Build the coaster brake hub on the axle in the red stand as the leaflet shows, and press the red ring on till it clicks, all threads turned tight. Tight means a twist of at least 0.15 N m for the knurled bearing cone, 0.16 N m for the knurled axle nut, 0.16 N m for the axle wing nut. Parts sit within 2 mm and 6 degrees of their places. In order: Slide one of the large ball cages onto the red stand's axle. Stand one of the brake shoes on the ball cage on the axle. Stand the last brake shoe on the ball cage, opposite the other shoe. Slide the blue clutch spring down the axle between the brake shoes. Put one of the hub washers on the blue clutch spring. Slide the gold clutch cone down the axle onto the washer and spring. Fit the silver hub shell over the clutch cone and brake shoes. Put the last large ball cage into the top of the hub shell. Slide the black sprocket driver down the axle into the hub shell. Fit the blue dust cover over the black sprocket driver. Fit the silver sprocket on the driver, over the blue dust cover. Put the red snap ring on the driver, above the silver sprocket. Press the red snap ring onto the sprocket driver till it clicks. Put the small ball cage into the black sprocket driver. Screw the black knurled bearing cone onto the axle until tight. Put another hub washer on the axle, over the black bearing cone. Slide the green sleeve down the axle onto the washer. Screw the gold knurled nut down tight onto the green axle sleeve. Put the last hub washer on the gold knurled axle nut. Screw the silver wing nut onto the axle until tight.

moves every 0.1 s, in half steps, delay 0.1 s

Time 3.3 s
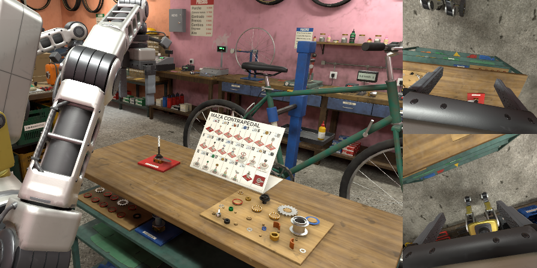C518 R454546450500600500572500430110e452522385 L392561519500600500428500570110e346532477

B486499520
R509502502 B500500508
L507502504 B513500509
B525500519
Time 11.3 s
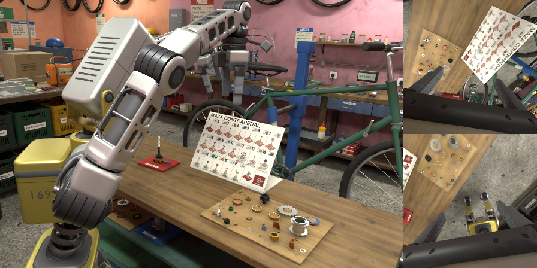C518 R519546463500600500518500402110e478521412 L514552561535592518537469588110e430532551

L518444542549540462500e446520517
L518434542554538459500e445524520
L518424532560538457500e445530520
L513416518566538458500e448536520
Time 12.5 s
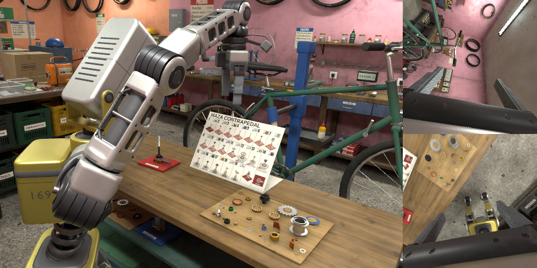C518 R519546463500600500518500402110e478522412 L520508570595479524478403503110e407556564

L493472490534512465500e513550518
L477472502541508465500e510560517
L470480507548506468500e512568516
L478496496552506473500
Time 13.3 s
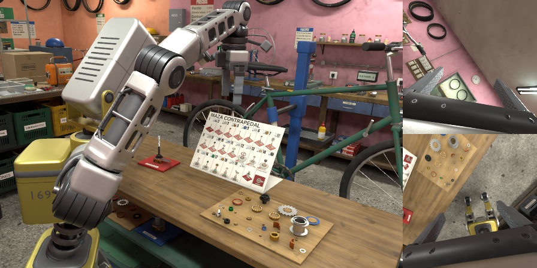C518 R519546463500600500518500402110e478522412 L517506563578441478439436453110e415580570

L561584424548518505500e551528503
L567598419544518510500e552518500
L566602413544520510500e555512497
L558602406545522512500e554504496
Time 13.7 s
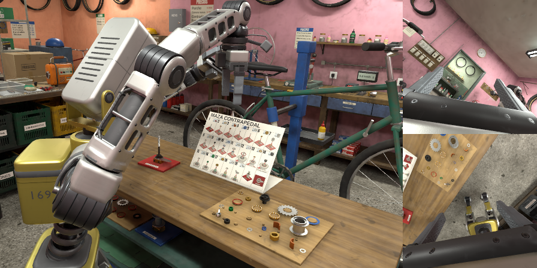C518 R519546463500600500518500402110e478522412 L530525546574457449433454442110e427587570

L550602402547524510500e553498494
L541604404550524511500e551492493
L533606405550526511500e550488491
L524604414550526511500e549486489
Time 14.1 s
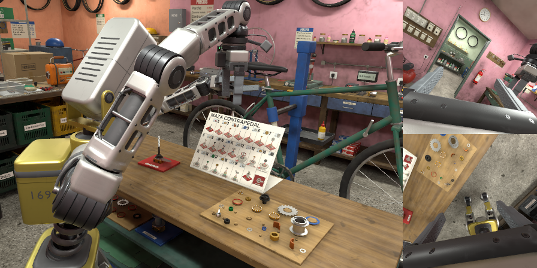C518 R519546463500600500518500402110e478522412 L541547524565485426425470441110e438587569

L515604422551526510500e546482489
L508602433551526510500e543478488
L502596444550524511500e541472485
Re500500500 L498592457550524511500e537470486
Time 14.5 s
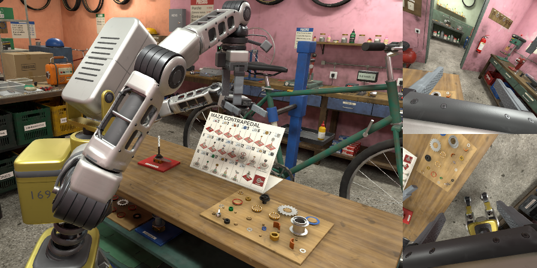C518 R519546463500600500518500402110e478522412 L544570508549520415416486448110e449583566

L495588472550522511500e537466483
L491582484550520511500e528468485
L489572495547520510500e525468484
L488564504544518510500e525472484
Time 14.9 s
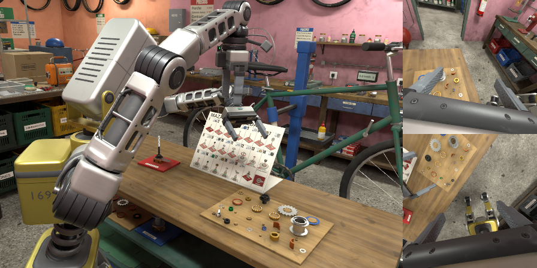C518 R519546463500600500518500402110e478522412 L542588503532554423409496459110e456576563

L488556514541516510500e521470485
L488548521539514509500e517470486
L489540525536512509500e511472487
L490534527533510508500e511474487
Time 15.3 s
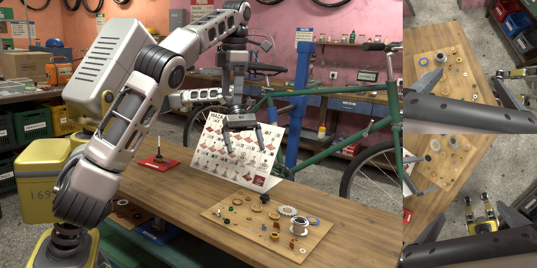C518 R519546463500600500517500402110e478521412 L540600506519578440405500470110e460570560

L490528527529508509500e509476489
L490520527525506507500e506480491
L493514525524504505500e506482491
L494512522519504506500e506484491
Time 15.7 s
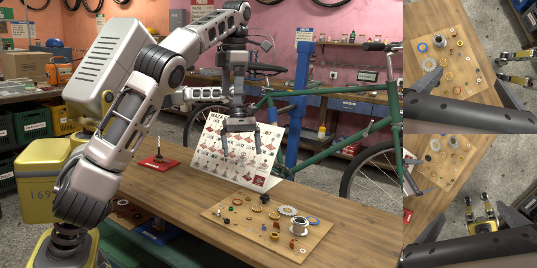C518 R519546463500600500517500402110e478522412 L537606513511590459403501476110e463564557

L496508518514504505500
L496506515512502503500
L497502510
L498502504503500500500
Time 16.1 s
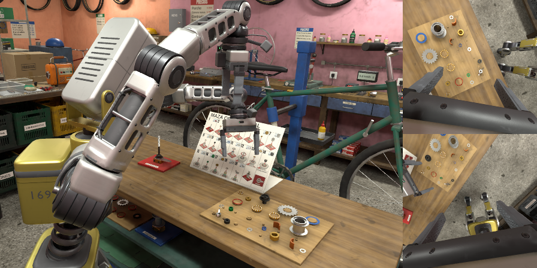C518 R519546463500600500518500402110e478522412 L536607516508594466403500478110e463562556

hold
hold
hold
L507520500498490501460
L516544501496476501460
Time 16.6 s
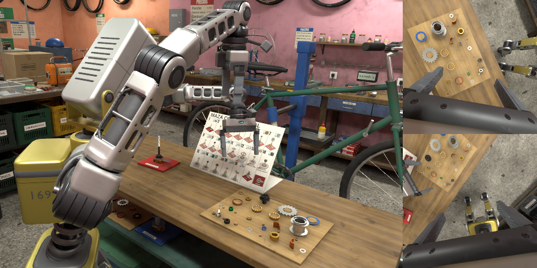C518 R519546463500600500518500402110e478522412 L536607516508594467403500478110e463562556

L524570505493462497460
L528584505494452495483e495524511
L534594505494446495500e496524508
L536596506494444495500e505530504
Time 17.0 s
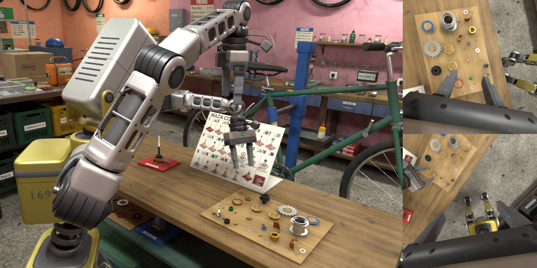C518 R519546463500600500518500402110e478522412 L541621517518593466412500453053e463567558

L537598507494448495500e513530498
L540596508494452495500e519526492
L540588508496462495500
L542574507499476496500
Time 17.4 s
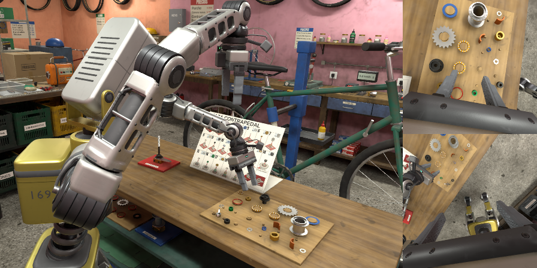C518 R519546463500600500518500402110e478521412 L549642518533590472436499423053e466573557

L537556507499486496500
L529538506499494498500
L517518503
hold
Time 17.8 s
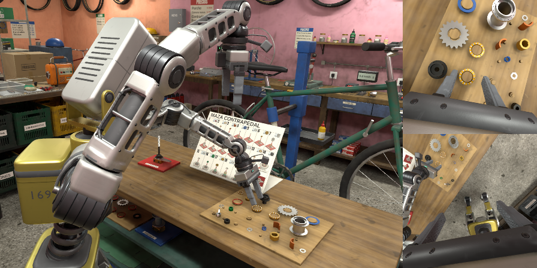C518 R519546463500600500518500402110e478521412 L557655520538589476447500415053e472579553

hold
hold
L498512501
L498524501
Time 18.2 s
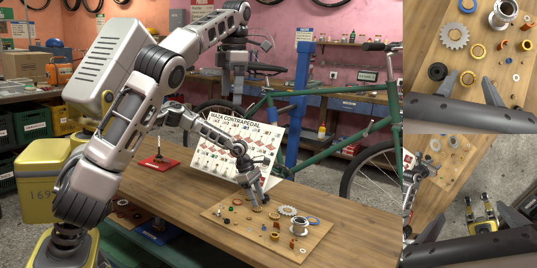C518 R519546463500600500518500402110e478521412 L558656520538589475446500416053e473580552

L497526500
L500520500
L500514500
L500510500
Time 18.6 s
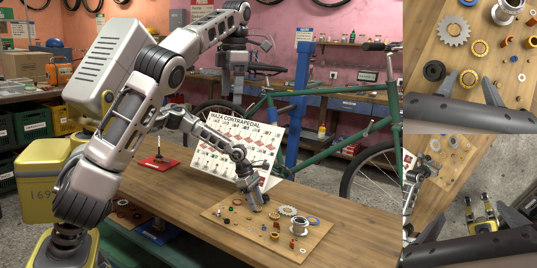C518 R519546463500600500518500402110e478521412 L557661520538589476446500416053e473582552

hold
hold
L502500499502500499460
L500500500502500499460
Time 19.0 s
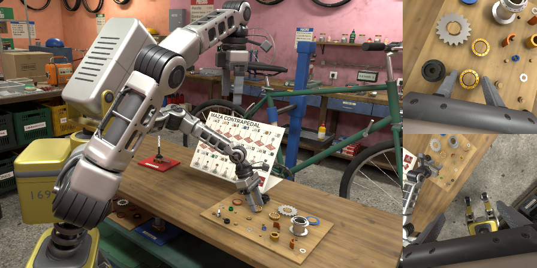C518 R519546463500600500518500402110e478521412 L557662520538589476447500416053e473583552

L500500500500500500460
L500500500500498500490
L500500500500500500490
L500498500500500500490
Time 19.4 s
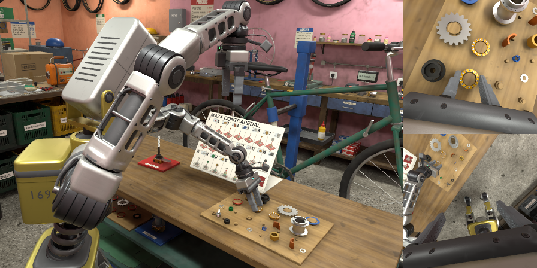C518 R519546463500600500518500402110e478521412 L557662520539589476447501415039e473583552

L500500500
hold
hold
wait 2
L500478500
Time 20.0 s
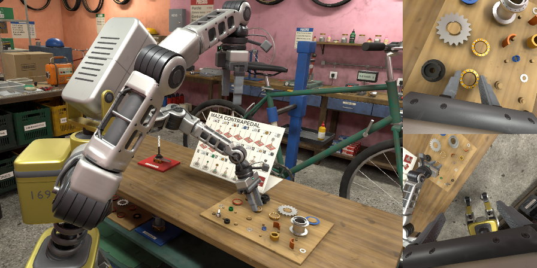C518 R519546463500600500518500402110e478521412 L557662520539589476447500415039e473583552

L500452500
L498426501
L495410506
L488402514498498501500e470450517
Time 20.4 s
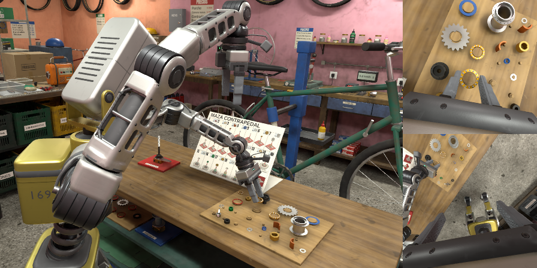C518 R519546463500600500518500402110e478521412 L557648520539589476447501415039e470576554

L478404524
L463414537500496500500
L450428551500494500500
L440448563500492500500
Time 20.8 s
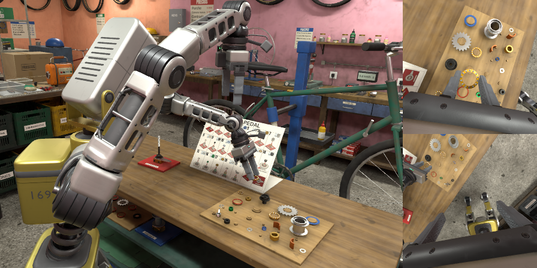C518 R519546463500600500518500402110e478522412 L551630526540589477449500414039e463569558

L434466570500490500500
L429484573500490503500
L428494574500490503500
L428498574500490500500
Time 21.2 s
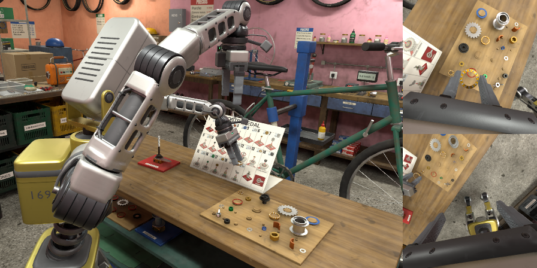C518 R519546463500600500518500402110e478522412 L534624544541589480457500410039e441571568

L426500575500490500500
L427500577501490502500
L429502576501490502500
L428500574500490500500
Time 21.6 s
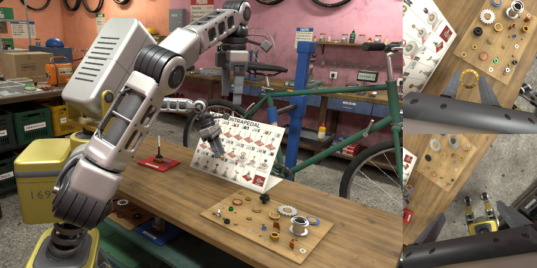C518 R519546463500600500518500402110e478522412 L518624560542589484464500407039e423578570

L428500574500490500500
L428500574500490500500
L426502575501490502500e445536488
L427500577501488502500e452536488
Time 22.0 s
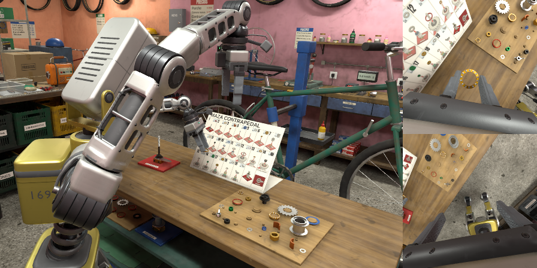C518 R519546463500600500518500402110e478522412 L504624575544589486470500405039e411584569

L429500576500488500500e458538486
L426502575500490500500
L426502575500490500500
L428500574501490502500
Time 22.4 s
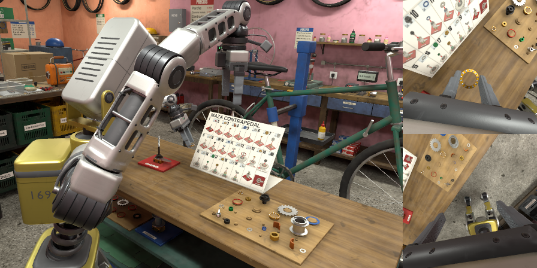C518 R519546463500600500518500402110e478522412 L488624591545589490478500403039e401592566

L428500574501490502500
L426500575500490500500e488512494
L427500577500488500500e495512496
L429500576501488502500
